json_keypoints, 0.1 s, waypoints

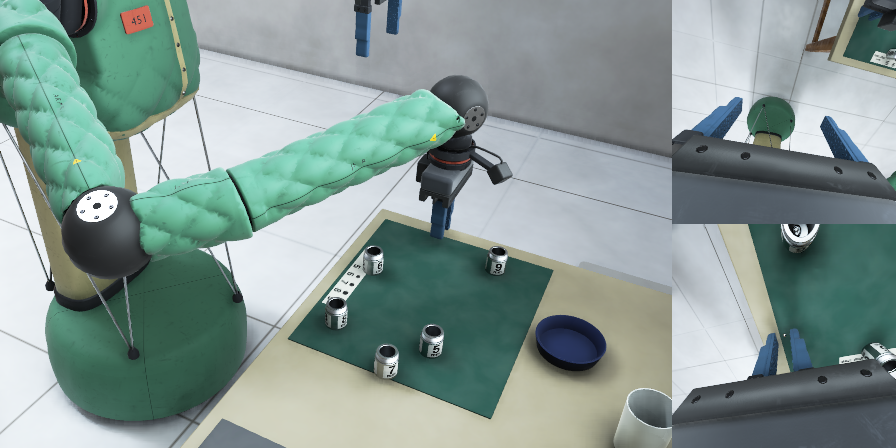R 837 -157 23, 0 0 -100, 0 -100 0, 18. L 642 3 244, 0 0 -100, 0 -100 0, 110. Camera 1094 -1046 663, -36 73 -58, 89 46 2
{"right": {"points": [837.7, -157.7, 143.0, 837.4, -138.0, 23.1, 837.3, -176.4, 22.9]}, "left": {"points": [641.8, 2.3, 364.2, 641.6, -62.4, 244.1, 641.6, 67.6, 244.4]}}

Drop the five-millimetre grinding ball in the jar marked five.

{"right": {"points": [835.9, -157.8, 134.7, 836.8, -138.1, 14.8, 836.7, -176.6, 14.6]}, "left": {"points": [641.4, 1.9, 364.5, 641.3, -63.0, 244.4, 641.3, 67.0, 244.6]}}
